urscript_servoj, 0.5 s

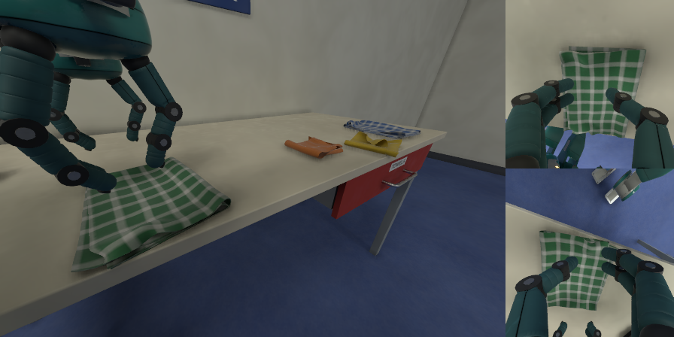R joints 128 22 -85 101 -77 77 139, 341 120 911, 0 1 -100, -82 58 0, 32, tips 0 -25 145, 12 24 146, -12 24 146. L joints 104 77 -78 110 -83 83 7, 478 246 901, 0 1 -100, 65 -76 0, 43, tips 0 31 146, 12 -29 147, -12 -30 147. Torso joints 415. Base. Head 0 26. Camera 192 0 977, 90 0 -44, 0 -100 0
servoj([2.2268, 0.3822, -1.4907, 1.7601, -1.3476, 1.3369, 2.4328]) # right
rq_move(191) # right
set_thumb([0.000, -0.025, 0.145]) # right
set_index([0.012, 0.024, 0.146]) # right
set_middle([-0.012, 0.024, 0.146]) # right
servoj([1.8093, 1.3504, -1.3589, 1.9281, -1.4524, 1.4533, 0.1242]) # left
rq_move(167) # left
set_thumb([0.000, 0.031, 0.146]) # left
set_index([0.012, -0.029, 0.147]) # left
set_middle([-0.012, -0.030, 0.147]) # left
set_torso([0.415])
set_base([0.000, 0.000, 0.0000])
set_head([0.0004, 0.4510])

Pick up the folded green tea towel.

servoj([2.1614, 0.6523, -1.4887, 1.9911, -1.3761, 1.3528, 2.1799]) # right
servoj([1.8555, 1.1711, -1.3595, 1.8451, -1.4541, 1.5302, 0.2260]) # left
set_index([0.012, -0.030, 0.147]) # left
set_base([0.000, 0.000, 0.0001])
